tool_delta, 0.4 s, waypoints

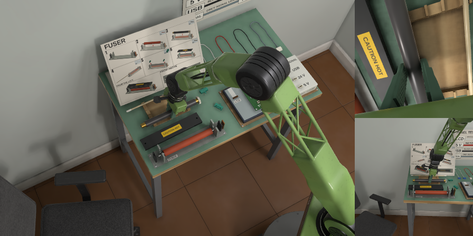R 7 1665 866, -16 98 -8, -47 0 88, 27. Camera 1680, 2 89 45, 100 -2 0

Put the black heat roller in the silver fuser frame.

R503500489500499501473
